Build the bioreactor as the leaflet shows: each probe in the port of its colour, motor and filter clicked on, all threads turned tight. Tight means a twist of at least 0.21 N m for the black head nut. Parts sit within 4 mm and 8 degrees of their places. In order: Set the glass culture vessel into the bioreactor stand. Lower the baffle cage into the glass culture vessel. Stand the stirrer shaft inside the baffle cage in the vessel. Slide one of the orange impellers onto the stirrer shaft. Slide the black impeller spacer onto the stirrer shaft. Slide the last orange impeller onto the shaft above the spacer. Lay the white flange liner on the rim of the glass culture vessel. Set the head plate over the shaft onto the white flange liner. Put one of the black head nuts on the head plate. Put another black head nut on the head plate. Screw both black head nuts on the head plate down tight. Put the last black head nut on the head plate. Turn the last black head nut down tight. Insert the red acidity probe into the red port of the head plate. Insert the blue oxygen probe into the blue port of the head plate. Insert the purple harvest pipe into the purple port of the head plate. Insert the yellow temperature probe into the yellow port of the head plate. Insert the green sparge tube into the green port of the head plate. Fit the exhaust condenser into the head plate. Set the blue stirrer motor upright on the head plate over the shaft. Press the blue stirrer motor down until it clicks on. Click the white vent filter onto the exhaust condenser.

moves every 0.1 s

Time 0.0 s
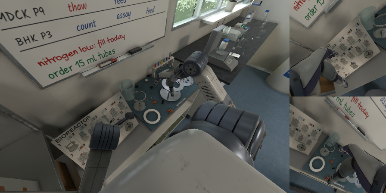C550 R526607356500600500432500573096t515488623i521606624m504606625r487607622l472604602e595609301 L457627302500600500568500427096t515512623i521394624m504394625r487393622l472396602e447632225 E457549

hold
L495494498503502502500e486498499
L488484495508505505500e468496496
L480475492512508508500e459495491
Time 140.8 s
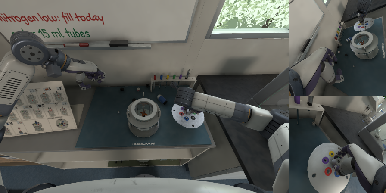C551 R563637336500600500592500539019t516530624i524564625m506565625r490542556l478541551e614584290 L446585337500600500424500435017t517476606i517431607m506456574r490460566l479461560e376583277 E500550

R501460499e506456514
R500477499e502476507
Re500491503
hold
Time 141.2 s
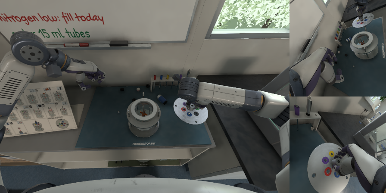C551 R564625336500600500592500539020t516530624i523564625m506565625r490542556l478542551e616572293 L446585337500600500424500435017t517476606i517431607m506456574r490460566l479461560e376583277 E500550

hold
R500480500e501482504
R500462500e501465507
R500449500e502453507
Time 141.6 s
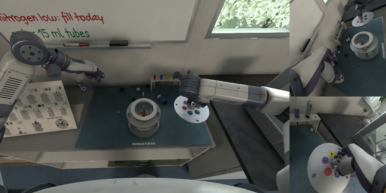C551 R564621336500600500592500539020t516530624i523564625m506565625r490542556l478542551e616566294 L446585337500600500424500435017t517476606i517431607m506456574r490460566l479461560e376583277 E500550

R499451499t500519494i499490497r500501500e501453505
R497451499500498500500e500456503 Le500501500
R495454500499494500500e498459501
R490463499499488500500e499465499
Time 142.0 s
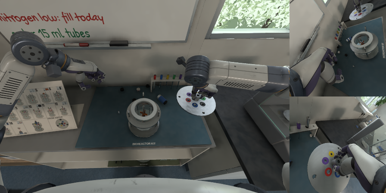C551 R563601336500600500591500542020t515530624i524564625m506565625r490543556l478542551e617549295 L446585337500600500424500435017t517476606i517431607m506456574r490460566l479461560e376583277 E500550

R486475499500482500500e499466497
R484485498500479500500e498468496
R484492498500478500500e500471494
R484496498500478500500e500481495
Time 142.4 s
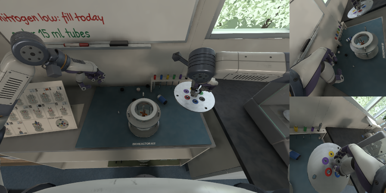C551 R557595336500600499577500563020t515530624i524564625m506565625r490543556l478542551e616537294 L446585337500600500424500435017t517476606i517431607m506456574r490460566l479461560e376583277 E500550

R483498498500478500500e502491496
R484498498500478500500e503498496
R484498498500478501500e504500495
R484498498501478501500e506500494
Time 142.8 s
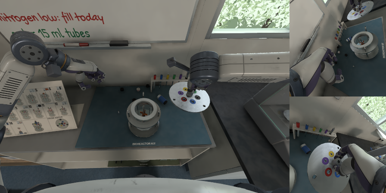C551 R551595335500600499556501583020t514530624i524564625m506565626r490543556l478542551e617535293 L446585337500600500424500435017t517476606i517431607m506456574r490460566l479461560e376583277 E500550

R483498498501478501500e503502496
R483498498500478500500e505507497
R483498498500478500500e504507497
R484498498500478500500e504505496
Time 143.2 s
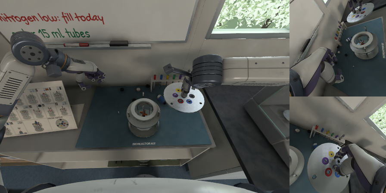C551 R545595335500600499529501596020t514530624i524564625m506565626r490543556l478542551e619537292 L446585337500600500424500435017t517476606i517431607m506456574r490460566l479461560e376583277 E500550

R484498498500478501500e504503495
R483498497500478501500t503519494e505501495
R484498498501478501500e504501495
R483498498501478500500
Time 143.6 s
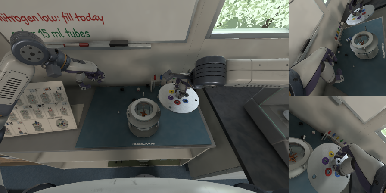C551 R539595334500600499500501600020t515530624i524564625m506565625r490543556l478542551e620538290 L446585337500600500424500435017t517476606i517431607m506456574r490460566l479461560e376583277 E500550

R484497498500478500500
R483497498500478500500
R484498498500478501500
R483499498500478501500
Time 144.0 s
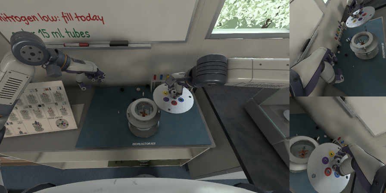C551 R532595333500600500471500596020t516529624i524564625m506564625r490543556l478542551e621539290 L446585337500600500424500435017t517476606i517431607m506456574r490460566l479461560e376583277 E500550

R484498498500479501500
R484498498500478500500e497498502
R483498498500478500500e497497503
R483498498500478500500e497498504
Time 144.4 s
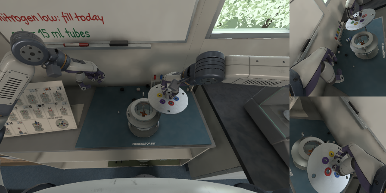C551 R526595333500600500445501583020t516529624i524564625m506564625r490543556l478542551e620539290 L446585337500600500424500435017t517476606i517431607m506456574r490460566l479461560e376583277 E500550

R483498498500478501500e496501505
R484498498500478501500e494500506
R484498498500478501500e493500507
R484498497500478500500e491500509
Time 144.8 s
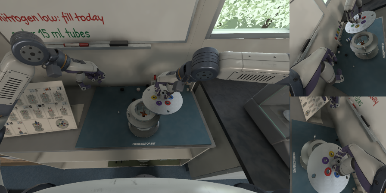C551 R520595332500600499423500564020t516529624i524564625m506564625r490543556l478542551e618539293 L446585337500600500424500435017t517476606i517431607m506456574r490460566l479461560e376583277 E500550

R483498497500478500500e491502510
R483498498501478500500e490503511
R484498498500478501500t500519494e489503511
R484498498500478501500
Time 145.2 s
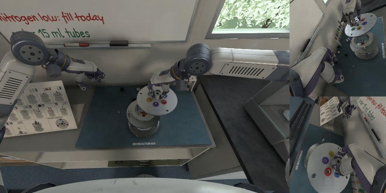C551 R513595331500600500408500539020t516529624i524564625m506564625r490543556l478542551e614540297 L446585337500600500424500435017t517476606i517431607m506456574r490460566l479461560e376583277 E500550

R484498498500478500500
R483498498500478500500
R483498498500478500500
R483498498500478501500
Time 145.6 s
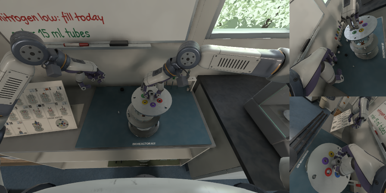C551 R508595331500600499401500514019t515529624i524563625m506564625r490543556l478542551e608543303 L446585337500600500424500435017t517476606i517431607m506456574r490460566l479461560e376583277 E500550

R484499498501478500500
R484500498501478500500
R484504498500479500500
R488513498500484500500e483511511
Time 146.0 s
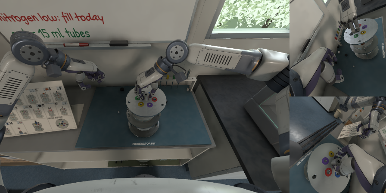C551 R501596330500600500402500482019t515529624i524563625m506564625r490543556l478542551e600547308 L446585337500600500424500435017t517476606i517431607m506456574r490460566l479461560e376583277 E500550

R492520498500489500500e489511507
R497515499e495506503
R499506499
hold
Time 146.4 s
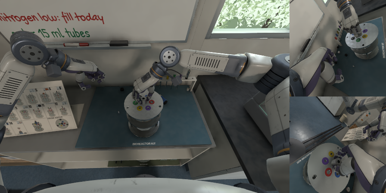C551 R499602330500600500404500472019t515529624i524563625m506565626r490543556l478542551e597550310 L446585337500600500424500435017t517476606i517431607m506456574r490460566l479461560e376583277 E500550

hold
Rt503519494
R500499499501501501500
R500500498502503501500
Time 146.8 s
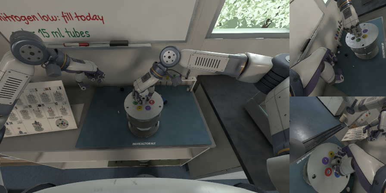C551 R499602330500600500404500473020t515529624i524563625m506564625r490543556l478542551e597550310 L446585337500600500424500435017t517476606i517431607m506456574r490460566l479461560e376583277 E500550

R500502497502503501500
R500502497
hold
R500500500500499500500
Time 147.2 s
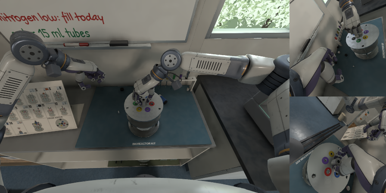C551 R499603329499600502403500475020t516529624i524564625m506564625r490543556l478542551e598551310 L446585337500600500424500435017t517476606i517431607m506456574r490460566l479461560e376583277 E500550

R499500500500498500500
R499500500500497500500
R500500500500497500500
R500501500500497500500
